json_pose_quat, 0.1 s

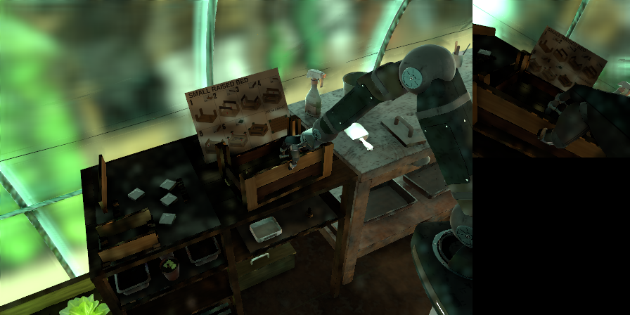R 404 -459 128, 23 4 -97, 31 -95 4, 28, tips 15 26 124, 24 68 126, 6 68 125. Base. Camera 529 479 908, 4 -79 -62, -100 2 -10
{"arm": {"position": [0.404, -0.459, 0.128], "rotation": [0.001, 0.981, 0.156, 0.119], "gripper": 0.028, "thumb": [0.015, 0.026, 0.124], "index": [0.024, 0.068, 0.126], "middle": [0.006, 0.068, 0.125]}, "base": [0.000, 0.000, 0.000]}

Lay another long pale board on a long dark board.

{"arm": {"position": [0.404, -0.459, 0.136], "rotation": [0.001, 0.980, 0.157, 0.119], "gripper": 0.027, "thumb": [0.016, 0.025, 0.124], "middle": [0.006, 0.068, 0.126]}}
